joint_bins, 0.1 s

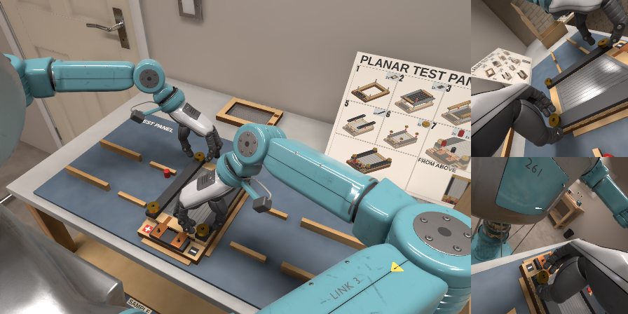R joints 98 39 -95 110 117 -62 -56, 385 -72 75, 0 0 -100, -47 88 0, 32, tips 14 23 124, 24 70 125, 6 70 125. L joints 97 28 -94 79 107 -51 -30, 568 54 68, 0 0 -100, -27 96 0, 32, tips 15 -23 124, 24 -70 125, 6 -70 125. Torso joints 267. Base. Camera 64 -313 614, 66 35 -67, 47 -88 0

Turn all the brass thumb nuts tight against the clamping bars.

130 127 129 123 130 127 130 85 128 128 128 128 128 128 128 128 128 137 131 117 141 108 138 173 86 128 128 128 128 128 128 128 128 128 129 128 128 128
